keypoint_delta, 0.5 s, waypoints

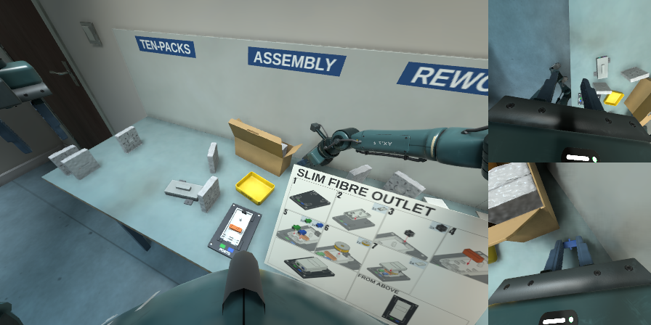R 235 483 525, -31 84 45, 74 -8 67, 25. L -382 199 279, 1 100 0, 64 -1 77, 45. Base. Head 0 43. Camera 524, 0 68 73, 100 0 0

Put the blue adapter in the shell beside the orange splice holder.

R484409464552528467512516477 L499500500501499500501500500 B500500500 E500498
